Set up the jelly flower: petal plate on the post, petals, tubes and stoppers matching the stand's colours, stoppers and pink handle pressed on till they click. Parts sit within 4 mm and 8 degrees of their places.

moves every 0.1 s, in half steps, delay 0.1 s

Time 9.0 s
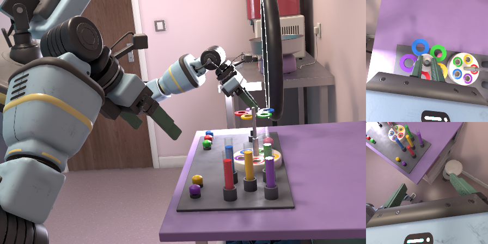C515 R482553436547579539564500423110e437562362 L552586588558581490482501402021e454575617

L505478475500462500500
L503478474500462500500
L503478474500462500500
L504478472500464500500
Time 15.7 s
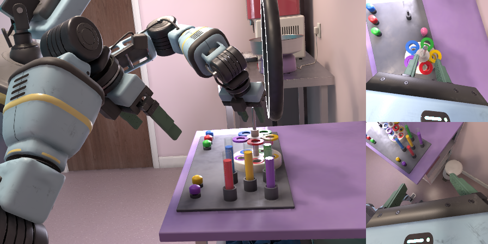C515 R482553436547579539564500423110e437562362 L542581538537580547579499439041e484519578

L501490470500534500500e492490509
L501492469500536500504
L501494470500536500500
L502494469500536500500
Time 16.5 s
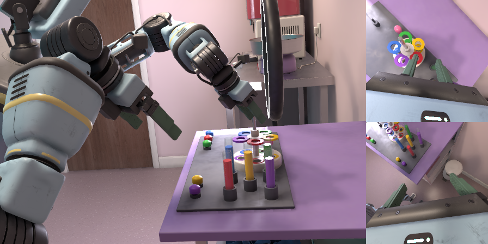C515 R482553436547579539564500423110e436562362 L542578525556580521536499407045e481518583

L507498467500536500500
L510500466500536500500e498504508
L512504470500536500500e499504506
L515506474500536500500e501510507
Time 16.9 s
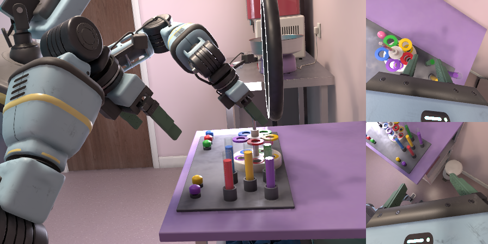C515 R482553436547579539564500423110e437562362 L544578517559580505509500400045e481519584

L516508479498532499500e500510509
L517510486498528499500
L514506492500522500500
L509504496500514500500
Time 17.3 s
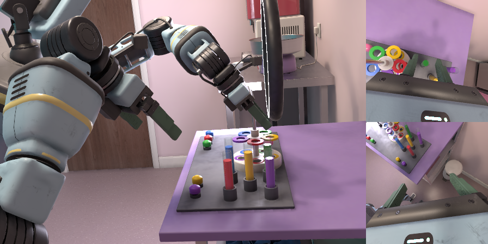C515 R482553436547579539564500423110e437562362 L547579513559580491486500401045e481521586

hold
L500500500500502500500
hold
L500500500
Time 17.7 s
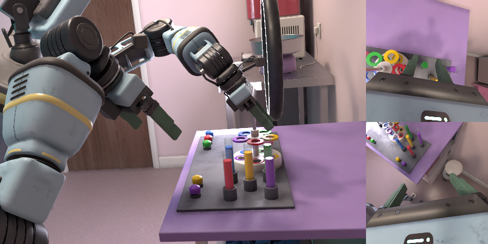C515 R482553436547579539564500423110e437562362 L548579513558580489481500402045e481522587

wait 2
L496516500500500500496
L493534501500500500490
L493542501
L496536500
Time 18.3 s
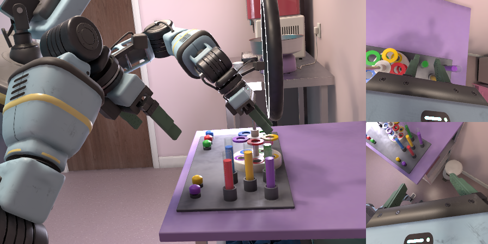C515 R482553436547579539564500423110e437562362 L547584513558580489481500402035e482524587

L497530501
L500520500
L500510500
L500504500500500500497
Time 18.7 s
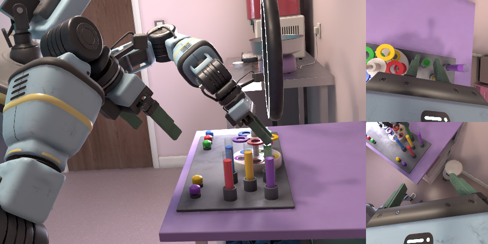C515 R482553436547579539564500423110e437562362 L546590513558580489481500402035e483527587

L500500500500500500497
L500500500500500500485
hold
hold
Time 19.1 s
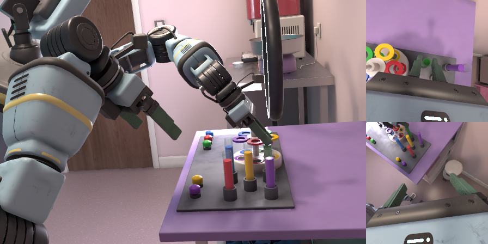C515 R482553436547579539564500423110e437562362 L546590513558580489481500402021e483527587

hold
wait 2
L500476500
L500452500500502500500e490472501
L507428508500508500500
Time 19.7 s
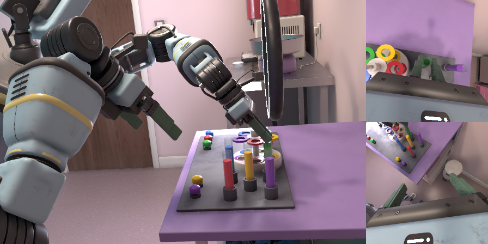C515 R482553436547579539564500423110e437562362 L546585513558580488480500402022e482524587

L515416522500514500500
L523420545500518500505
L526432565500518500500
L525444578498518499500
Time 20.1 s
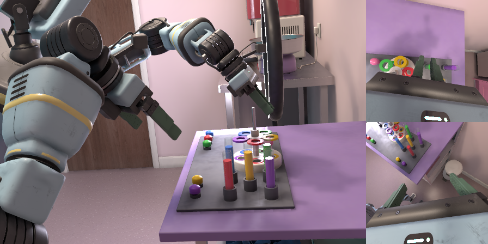C515 R482553436547579539564500423110e437562362 L551569522557580482469500405017e476521595

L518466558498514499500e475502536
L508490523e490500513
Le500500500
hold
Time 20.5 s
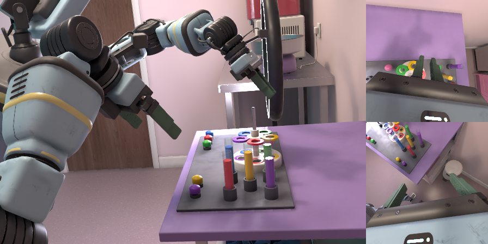C515 R482553436547579539564500423110e436562362 L553564529555580478463500407017e472522600

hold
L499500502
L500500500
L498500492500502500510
